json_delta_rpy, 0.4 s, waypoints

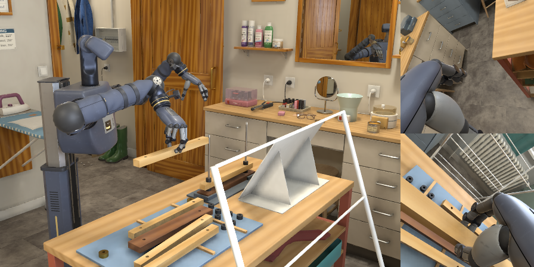R 479 -363 263, -8 -13 -99, 86 -52 0, 22, tips 15 28 124, 24 65 125, 6 65 125, -10 42 56, -22 42 51. L 418 445 278, 0 0 -100, -100 0 0, 96, tips 15 12 123, 21 -106 124, 4 -106 125, -13 -107 122, -28 -104 102. Base. Camera 760 -1720 687, -14 96 -26, 99 14 0

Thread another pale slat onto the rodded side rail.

{"right": {"position": {"x": 49.5, "y": 77.8, "z": 30.0}, "rotation": {"roll": 2.1, "pitch": -1.5, "yaw": -1.3}, "grip": 0.09, "thumb": {"thumb_x": 2.9, "thumb_y": 27.2, "thumb_z": -9.9}, "index": {"index_x": -2.1, "index_y": -15.0, "index_z": -5.0}, "middle": {"middle_x": -0.6, "middle_y": -12.9, "middle_z": -5.5}, "ring": {"ring_x": -0.1, "ring_y": 0.2, "ring_z": -0.2}, "little": {"little_x": 0.4, "little_y": 0.0, "little_z": -0.1}}, "left": {"position": {"x": -0.7, "y": 0.1, "z": -0.3}, "rotation": {"roll": -0.1, "pitch": 0.0, "yaw": 0.0}}, "base": {"forward": 0.1, "left": 0.0, "turn_left": 0.0}}
